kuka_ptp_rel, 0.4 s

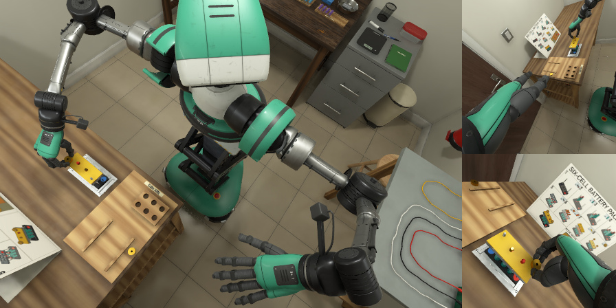R joints 117 80 -117 118 -104 49 -154, 486 -282 961, -2 1 -100, 95 30 -1, 17, tips 16 31 124, 24 63 125, 7 62 125, -10 42 56, -22 41 51. L joints 51 96 -7 102 125 -98 -12, 342 387 1223, -17 -9 -98, -79 61 8, 49, tips 69 -87 87, 34 -146 93, 6 -157 98, -23 -147 95, -49 -123 82. Torso joints 261. Base. Camera 439 268 1798, -39 -15 -91, -62 77 14

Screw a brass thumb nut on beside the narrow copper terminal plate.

R: PTP_REL {A1 1.68, A2 -2.76, A3 -2.91, A4 3.27, A5 -12.89, A6 6.74, A7 25.86}
R: GRIP(1.3)
R: SET_thumb({thumb_x 0.6, thumb_y 4.0, thumb_z -2.0})
R: SET_index({index_x -0.4, index_y -2.7, index_z -0.6})
R: SET_middle({middle_x -0.4, middle_y -1.8, middle_z -1.1})
R: SET_ring({ring_x 0.1, ring_y 1.3, ring_z -0.8})
L: PTP_REL {A1 -0.29, A2 -0.26, A3 0.36, A4 -0.04, A5 -0.21, A6 -0.12, A7 0.10}
L: GRIP(49.4)
